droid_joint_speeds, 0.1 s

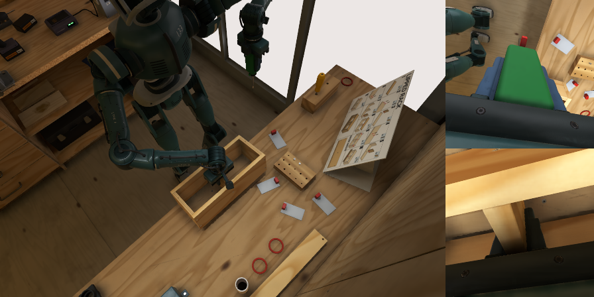R joints 75 30 -89 80 80 -83 -127, 515 -147 71, -3 -1 -100, -2 -100 1, 15. L joints 125 56 -101 123 -64 95 -23, 348 208 329, 0 1 -100, 100 1 0, 42. Torso joints 443. Base. Camera 912 -389 1147, -40 28 -87, 68 73 -8

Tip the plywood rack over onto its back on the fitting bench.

[-0.05, -0.27, -0.02, -0.62, 0.34, -0.24, -0.35, 1.00, -0.01, 0.00, 0.00, 0.01, -0.01, -0.01, 0.00, 0.71, 0.005, 0.000, 0.000, 0.00]
